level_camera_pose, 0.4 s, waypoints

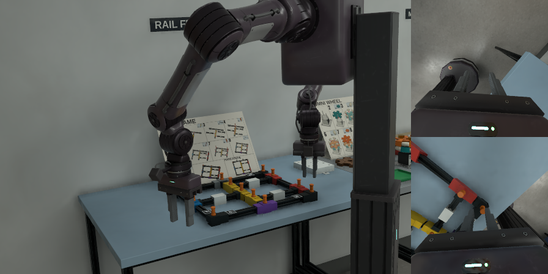R 351 506 1608, 0 100 0, 94 0 -33, 25. L -87 451 1110, 0 100 0, -78 0 63, 44. Base. Camera 602, -1 21 98, 100 6 0
R588627652500600500594500467025 L478613527500600500422500563044 B500500500

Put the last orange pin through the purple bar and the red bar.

R578616686500600500594500467025 L478613528500600500422500563044
